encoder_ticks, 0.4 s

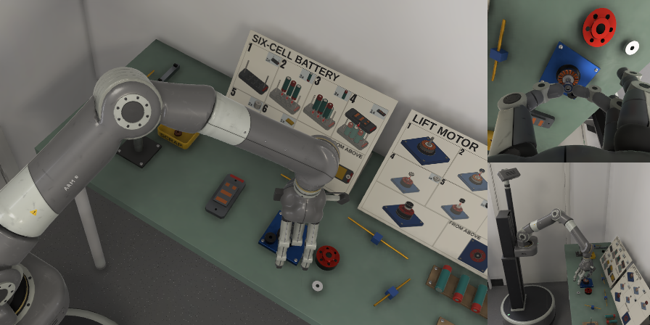R joints 13 53 -39 79 16 71 74, 575 -396 867, 0 0 -100, -89 -46 0, 13, tips 0 -20 159, 30 95 176, 0 16 160, -30 96 176. Torso joints 718. Camera -72 -502 1984, 54 22 -81, 50 -86 10
2200,2653,1599,2950,2233,2856,2886,13,0,-20,159,30,95,176,0,16,160,-30,96,176,718

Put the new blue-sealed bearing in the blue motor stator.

2203,2663,1603,2952,2244,2842,2887,0,0,-10,153,30,96,176,0,2,152,-30,95,176,718
